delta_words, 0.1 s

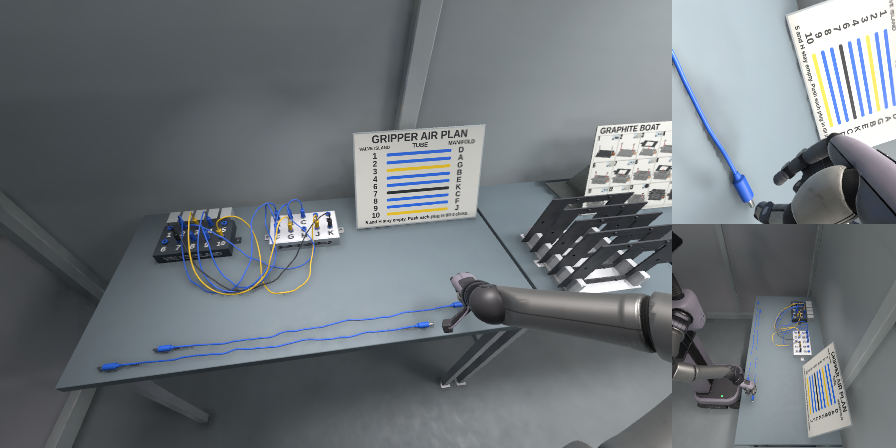R 319 623 344, 37 93 6, -15 0 99, 11, tips 13 23 105, 13 56 105, 6 37 62, -8 34 55. Base. Camera 679, 0 72 70, 100 0 0

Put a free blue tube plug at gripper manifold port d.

R left 3 down 6 away 2 tipright 2 open 1t500500500i500501500m500500500r500500500 B500500500
